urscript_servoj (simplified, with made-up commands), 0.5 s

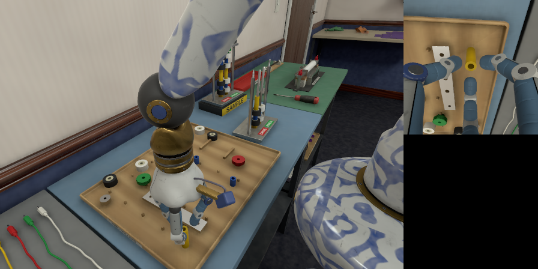R joints -46 30 -11 117 10 34 -34, 385 240 851, -1 0 -100, 47 88 -1, 27, tips 0 -21 147, 19 11 147, -19 10 147. Torso joints 516. Base. Camera 184 442 1220, 50 -69 -52, -82 -57 -4
servoj([-0.7973, 0.5177, -0.1935, 2.0459, 0.1741, 0.6007, -0.5938])
rq_move(206)
set_thumb([0.000, -0.021, 0.147])
set_index([0.019, 0.011, 0.147])
set_middle([-0.019, 0.010, 0.147])
set_torso([0.516])
set_base([0.000, 0.000, 0.0000])

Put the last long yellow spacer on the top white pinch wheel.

servoj([-0.7761, 0.5833, -0.1696, 2.0504, 0.1911, 0.5276, -0.6099])
rq_move(207)
set_thumb([0.000, -0.022, 0.147])
